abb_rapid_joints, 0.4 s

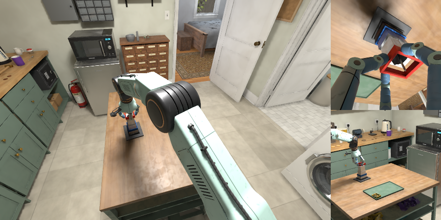R joints -20 48 60 -4 57 16, 652 230 163, 19 3 -98, 98 11 19, 35, tips 0 -3 145, 32 18 146, -32 17 146. Torso joints 318. Base. Head -15 41. Camera 50 188 718, 73 -20 -66, -26 -97 0
MoveAbsJ [-20.3,48.0,60.3,-4.5,57.0,15.8], vmax, fine, tool0;
g_MoveTo 35.3;
Set_thumb [0.0,-3.3,144.6];
Set_index [32.3,17.7,146.0];
Set_middle [-32.4,17.4,146.3];
Set_torso [317.7];
Set_base [0.0,0.0,0.0];
Set_head [-15.1,41.2];

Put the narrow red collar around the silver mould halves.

MoveAbsJ [-20.6,48.9,60.8,-5.7,55.3,16.7], vmax, fine, tool0;
g_MoveTo 20.3;
Set_thumb [0.0,3.0,141.3];
Set_index [15.0,10.0,140.9];
Set_middle [-13.7,10.1,141.1];
Set_base [0.0,-0.1,0.0];
